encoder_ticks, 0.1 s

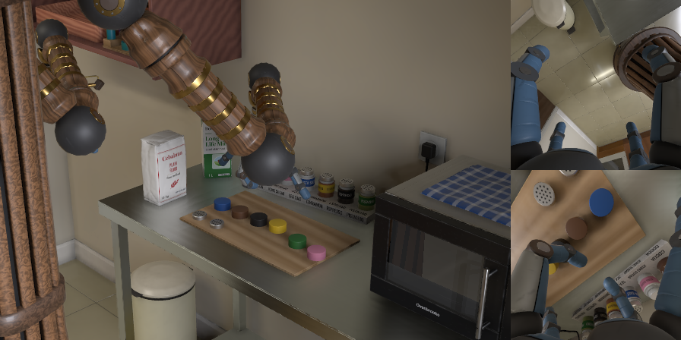R joints 56 39 -85 99 40 -99 47, 629 -239 80, 0 1 -100, 98 -20 0, 46, tips 0 -33 163, 146 0 157, 0 33 163, -144 0 160. L joints -77 43 108 133 -43 -110 35, 439 271 163, 0 0 -100, 0 -100 0, 195, tips 0 110 179, 110 0 179, 0 -110 179, -110 0 179. Torso joints 503. Camera -1085 -1247 988, 79 47 -40, 52 -86 0
2691,2495,1080,3172,2502,917,2585,46,0,-33,163,146,0,157,0,33,163,-144,0,160,1171,2534,3278,3560,1557,792,2446,195,0,110,179,110,0,179,0,-110,179,-110,0,179,503

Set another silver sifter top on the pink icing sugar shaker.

2726,2444,1065,3212,2455,889,2679,47,0,-33,163,146,0,157,0,33,163,-147,0,157,1171,2534,3279,3560,1558,793,2447,195,0,110,179,110,0,179,0,-110,179,-110,0,179,503
